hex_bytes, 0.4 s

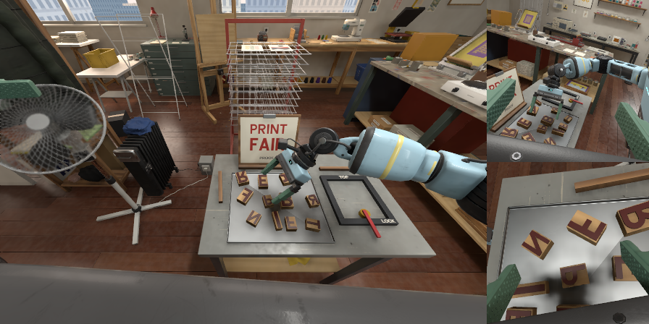R 89 431 324, -63 77 -12, -19 0 98, 110. L -277 86 167, 95 7 30, 30 1 -95, 110. Base. Camera 542, 0 71 71, 100 0 0

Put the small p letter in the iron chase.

6B27FF9908008008005D1800800800800800800000800800800
